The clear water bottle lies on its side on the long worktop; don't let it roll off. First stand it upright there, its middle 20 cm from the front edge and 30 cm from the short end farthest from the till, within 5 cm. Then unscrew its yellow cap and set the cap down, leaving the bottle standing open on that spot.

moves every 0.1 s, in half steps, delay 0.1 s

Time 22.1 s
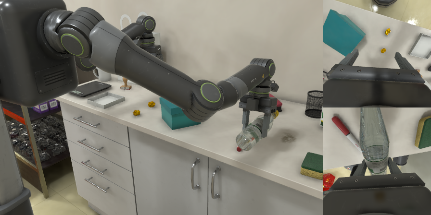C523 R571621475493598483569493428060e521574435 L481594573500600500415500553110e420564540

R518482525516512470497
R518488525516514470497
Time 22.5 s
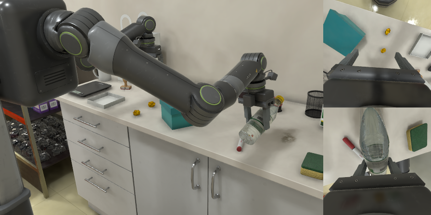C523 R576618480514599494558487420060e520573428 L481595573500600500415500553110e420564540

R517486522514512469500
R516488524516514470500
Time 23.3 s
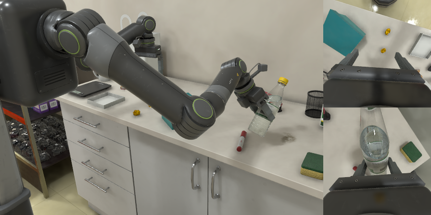C523 R586614490558581507533484407060e514581425 L481595573500600500415500553110e420564540

R516486521516512470500
R516488521514514469500
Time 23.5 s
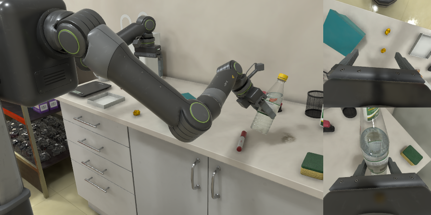C523 R588613493567573509527486405060e512584426 L481595573500600500415500553110e420564540

R516492521515514467500
R514498520515512467500
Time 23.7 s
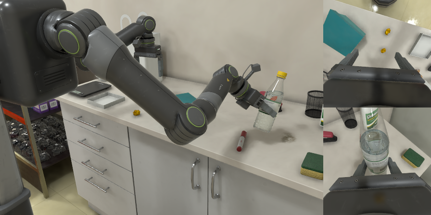C523 R590612495576564508520489403060e510587429 L481595573500600500415500553110e420564540

R513510517514512469500
R514518515516514470500
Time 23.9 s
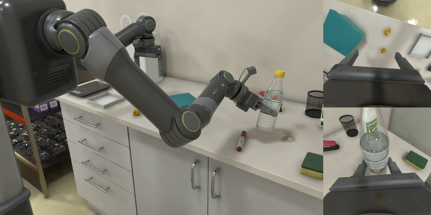C523 R592613497582557508516491402060e506591431 L481595573500600500415500553110e420564540

R511526516515512471500
R508528514511510477500
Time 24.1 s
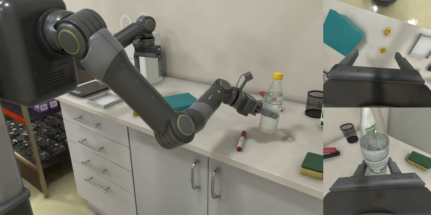C523 R594616499590544506508497400060e503594435 L481595573500600500415500553110e420564540

R500516507506506485497
R497502501501502494497
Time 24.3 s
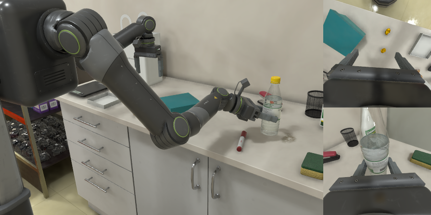C523 R595620501593537505505500400060e499597439 L481595573500600500415500553110e420564540

R497494498501500498497
R497494498500500500500
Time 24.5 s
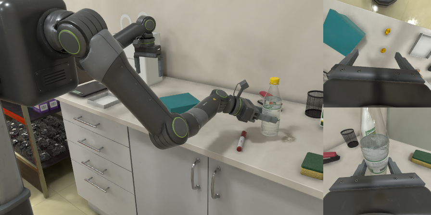C523 R595620501593536504505500400060e498598440 L481595573500600500415500553110e420564540

R497494498500500500497
R496496500500500500497
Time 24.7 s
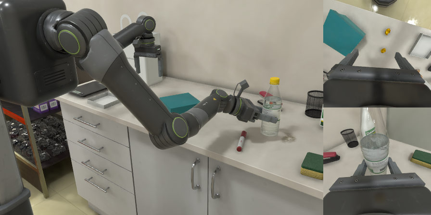C523 R595620501593536504505500400060e499598440 L481595573500600500415500553110e420564540

R496494500500500500497
R496494500500500500497
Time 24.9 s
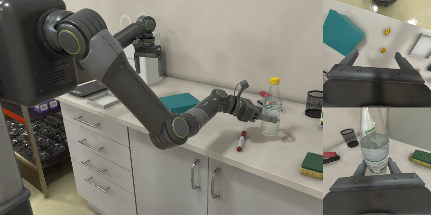C523 R595620501593536504505500400060e499598440 L481595573500600500415500553110e420564540

R497494498499500497497
R497494498499500497497
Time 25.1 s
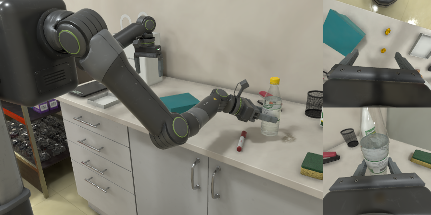C523 R595620501593536504505500400060e499597440 L481595573500600500415500553110e420564540

hold
R496498500
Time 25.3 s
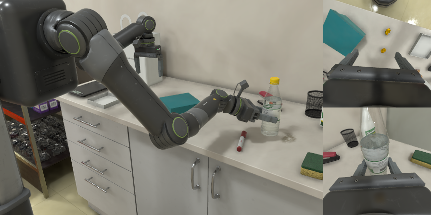C523 R595620501593536504505500400060e499598440 L481595573500600500415500553110e420564540

R496508500501500498500
R496520500
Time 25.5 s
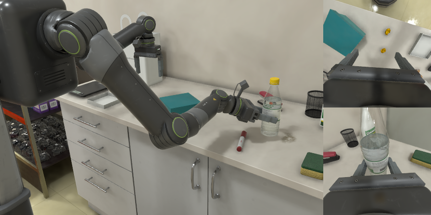C523 R595620501593536504505500400060e498598440 L481595573500600500415500553110e420564540

R496522500499500497500
R496516500499500497515
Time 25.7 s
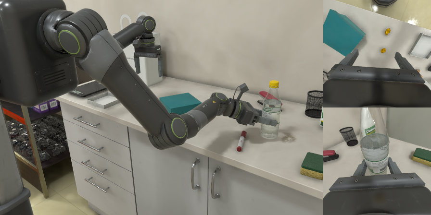C523 R595623501593535504505500400060e498598441 L481595573500600500415500553110e420564540

hold
hold
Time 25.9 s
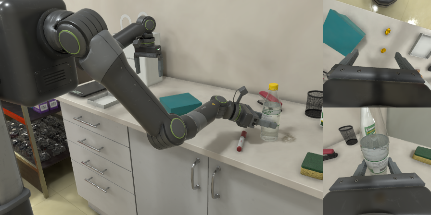C523 R595625501594535504505500400060e497599442 L481595573500600500415500553110e420564540

hold
hold
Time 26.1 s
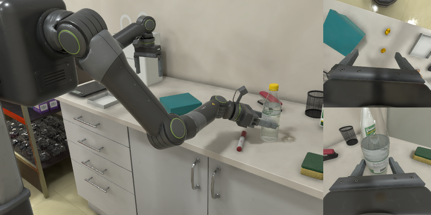C523 R595625501594534504505500400069e497599442 L481595573500600500415500553110e420564540

hold
hold
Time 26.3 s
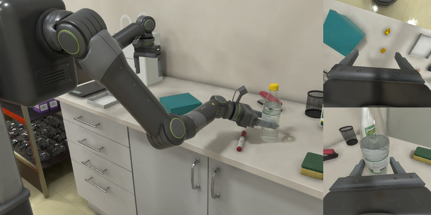C523 R595625501594534504505500400075e497599442 L481595573500600500415500553110e420564540

hold
hold
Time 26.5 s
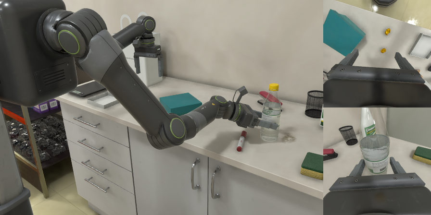C523 R595625501594534504505500400075e497599442 L481595573500600500415500553110e420564540

hold
R497498498
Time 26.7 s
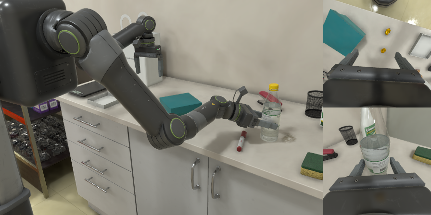C523 R595625501594534504505500400075e497599442 L481595573500600500415500553110e420564540

hold
R503500499501500503500
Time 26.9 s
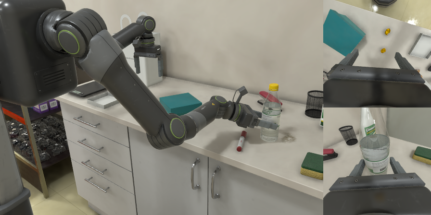C523 R595625501594534504505500400075e497599442 L481595573500600500415500553110e420564540

R509502501501500510500
R512502500500500512500
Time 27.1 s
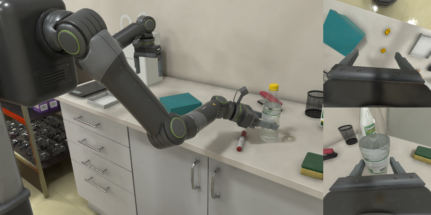C523 R596626501593536504505500400075e497598442 L481595573500600500415500553110e420564540

R511502497499500509500
hold
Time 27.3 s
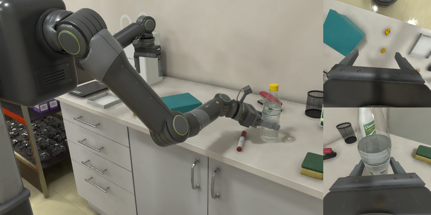C523 R598626501591541504505500400075e499597443 L481595573500600500415500553110e420564540

R498496499501500503500
R496496500499500502497
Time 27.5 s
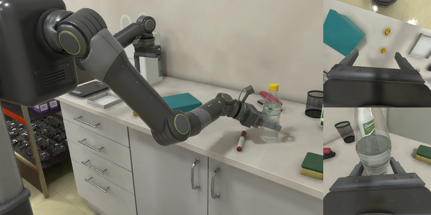C523 R598627501591542504505500400075e500596443 L481595573500600500415500553110e420564540

R498496499500500500500
hold
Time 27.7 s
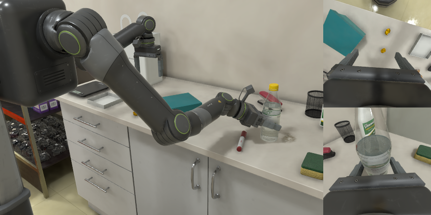C523 R598627501590542504505500400075e500596443 L481595573500600500415500553110e420564540

hold
hold
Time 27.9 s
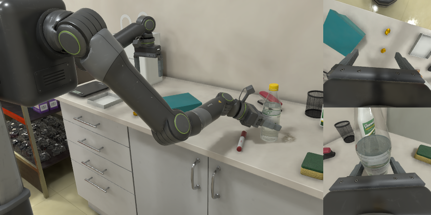C523 R598627501590542504505500400072e500596443 L481595573500600500415500553110e420564540

R496496500500500500497
hold
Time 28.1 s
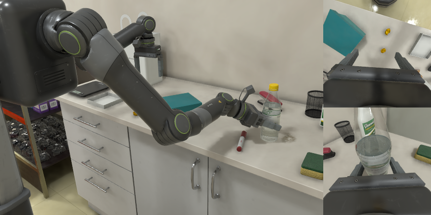C523 R598627501590542504505500400068e500596443 L481595573500600500415500553110e420564540

R496496500500500500497
hold
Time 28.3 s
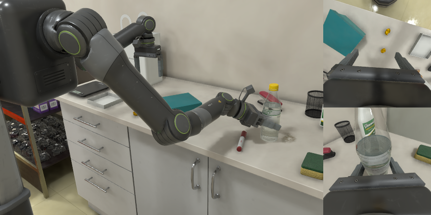C523 R598627501590542504505500400069e500596443 L481595573500600500415500553110e420564540

R498498499500500500497
hold
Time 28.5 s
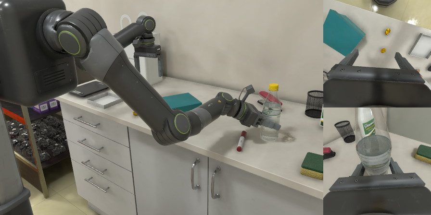C523 R598626501590543504505500400063e500596443 L481595573500600500415500553110e420564540

R497498498501500498497
hold
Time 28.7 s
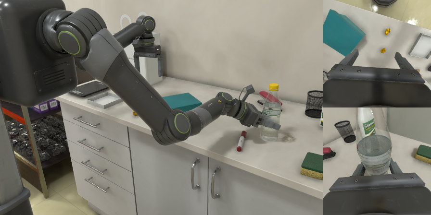C523 R598626501590542504505500400063e500596443 L481595573500600500415500553110e420564540

R498498499500500500500
R498498499500500500497
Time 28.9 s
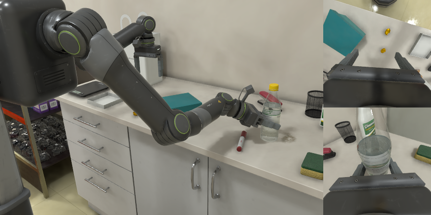C523 R598626501591542505505500400062e500596443 L481595573500600500415500553110e420564540

hold
L496498500500500500497
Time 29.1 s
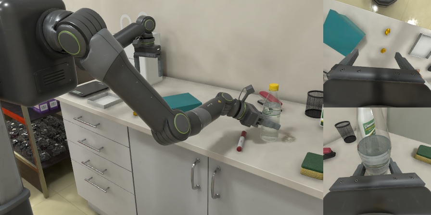C523 R598626501591542504505500400061e500596443 L481595573500600500415500553110e420564540

R493480500500498500500 L505490499499506495500
R488450505498496499500 L519476495495518488500
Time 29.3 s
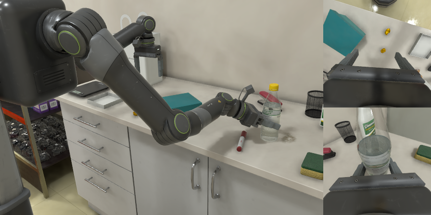C523 R598626501590542504505500400061e500596443 L481594573500600500416500554110e420564540

R485414510498494496500 L528464491493524484500
R478392513496494495500 L529458489494526483500
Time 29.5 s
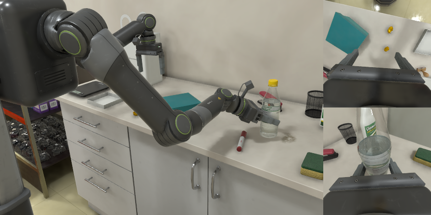C523 R597620502591542506507499400061e501596441 L485592573505600497420506560109e420563541

R469390517493492496500 L527456490494528483497
R461396526491488495500 L528454491493528480500
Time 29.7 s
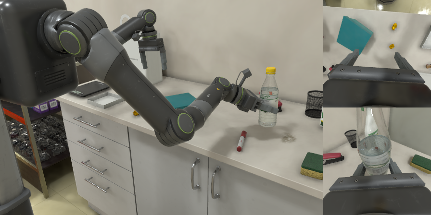C523 R595609503591541507509497400061e503595439 L488587572511599494427512568104e421560542

R448412537490482494500 L529454489493528480497
R432430548486476492500 L529452487495528481500
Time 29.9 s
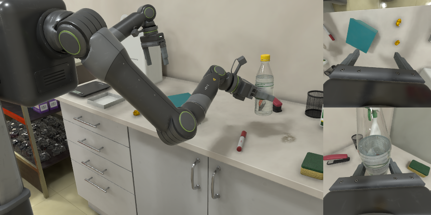C523 R590599507591540511515494401061e504593439 L492582571518598490436519575101e421557544

R421452556484472488500 L528450484496526479497
R416472560482470487500 L526448483494526478500
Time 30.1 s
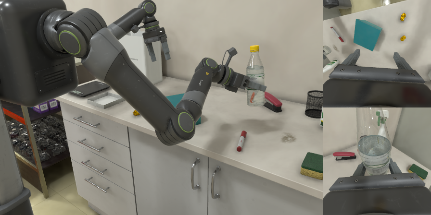C523 R585594511591539516521489403061e503594440 L495578570522597487444523579101e422553546

R413486560481470489500 L524446484494526478497
R413494560481470489500 L524442484496526479500
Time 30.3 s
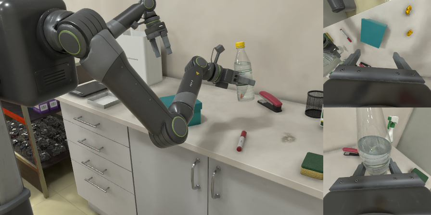C523 R574591519590536525534479408061e498598442 L499571568529594481457531585095e422550547

R416498560483470490500 L523440481496524479497
R416498560483470490500 L521438480497524477500
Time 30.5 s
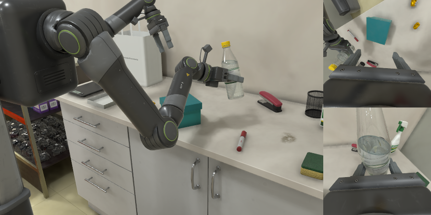C523 R564591526588535533543471415061e491602446 L502565566534591477468535588092e423546549

R414498559483470490500 L518444481497522477497
R413500558483468490500 L512452484497518482500
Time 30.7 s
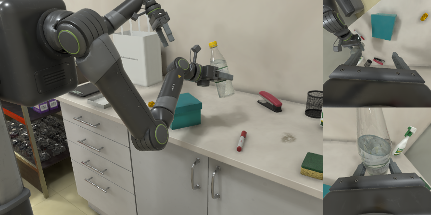C523 R558591531586534539550466420061e484605450 L505560565538588473477537590092e423543550

R413500558483468490500 L506468490497512489497
R413500558483470490500 L501482494499506495500
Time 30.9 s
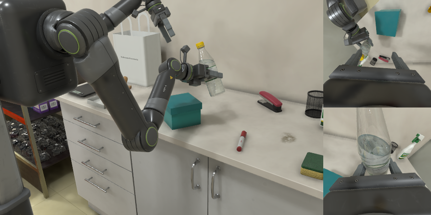C523 R546591539581534548559457432061e476608454 L507554563543585469487540591086e423540550

R425500549484474491500 L498492496499502497497
R444498536488480493500
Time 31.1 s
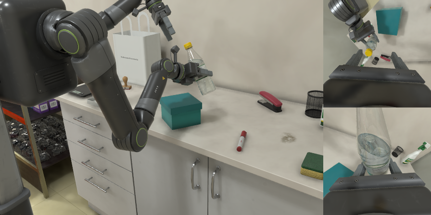C523 R537592546576535555564450442061e468610458 L507553562543584467489541591083e423538551

R463496523493488496500 L495498497501500498497
R480496511497494498500
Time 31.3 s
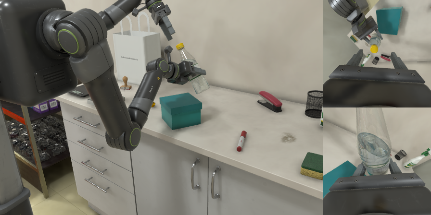C523 R532592549573535558567446448061e463610461 L507552563544584467490541591080e423538551

L496498495500500500497
R496498500 L495498497
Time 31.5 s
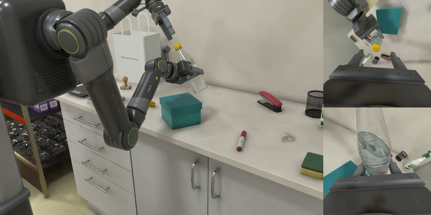C523 R531592550573536559567445450061e461610463 L508552562544584468490541591077e423538551

L495498497500500500497
hold
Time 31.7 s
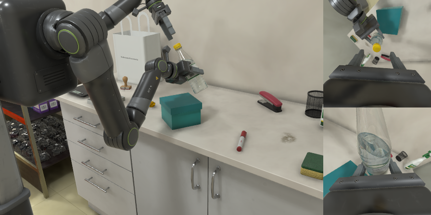C523 R531592550573536559567446450061e461610463 L508552562544584467490541591074e424538551

L494498499500500500497
hold
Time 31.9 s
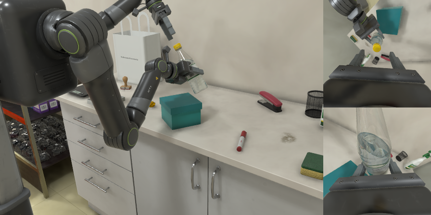C523 R531592550573536559567446450061e461610463 L508552562544584467490541591074e424538551

L494498499500500500497
hold
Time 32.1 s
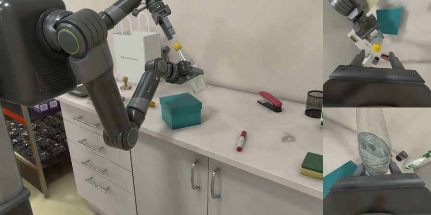C523 R531592550573536559567446450061e461610463 L508553562544584467490541591071e424538551

L495498497501500498497
L495498497501500498486
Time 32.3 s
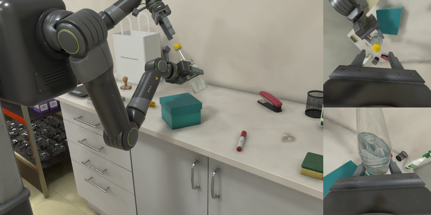C523 R531592550573536559567446450061e461610463 L508553562544584467490541591065e424538551

L497508494
L504522489
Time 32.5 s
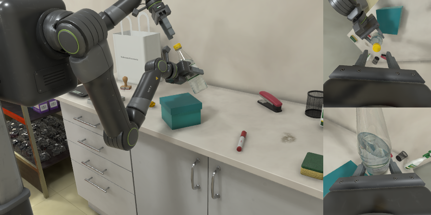C523 R531592550573536559567446450061e461610463 L508553562544584468490540591054e424538551

L512530484
L513532482
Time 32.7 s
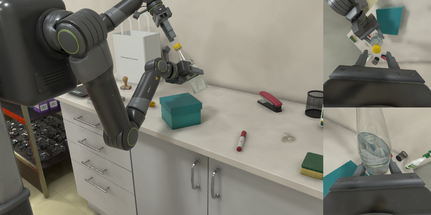C523 R531592550573536559567446450061e461610463 L509556561544584468490541591054e424539550

L512530484
L507524488499500502500
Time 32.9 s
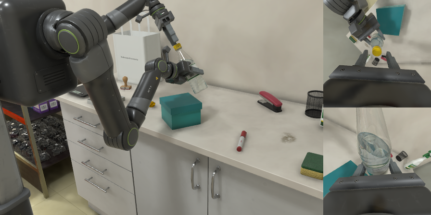C523 R531592550573536559567446450061e461610463 L511560559544584468490541591054e425540548

L502514492
L496504495
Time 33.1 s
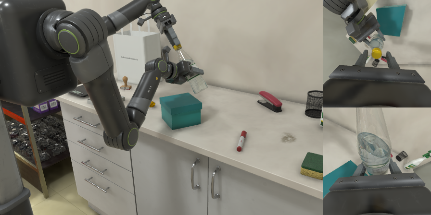C523 R531592550573536559567446450061e461610463 L513562558543584467489541591054e425540547

hold
L494498499501500498460
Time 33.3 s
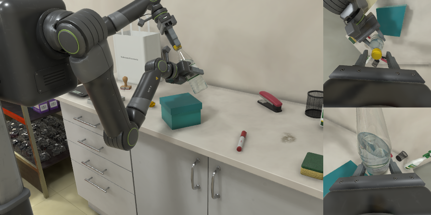C523 R531592550573536559567446450061e461610463 L513563558543584467489541591054e425540547

L495498497501500498460
L495498497500500500460
